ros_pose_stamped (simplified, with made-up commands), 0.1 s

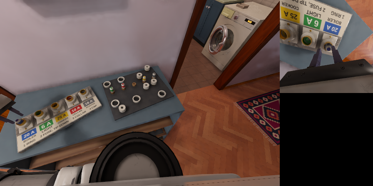R 511 592 905, 0 -1 -100, -89 45 0, 33. Base. Camera 244 -4 1418, 60 -4 -80, -6 -100 0
pose: {position: {x: 0.5109, y: 0.5918, z: 0.9045}, orientation: {x: 0.524, y: -0.852, z: 0.002, w: 0.003}}
gripper: {position: 0.0332}
base: {forward: 0.0000, left: 0.0000, turn_left: 0.000}

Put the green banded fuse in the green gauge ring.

pose: {position: {x: 0.5285, y: 0.5526, z: 0.9245}, orientation: {x: 0.524, y: -0.852, z: 0.002, w: 0.003}}
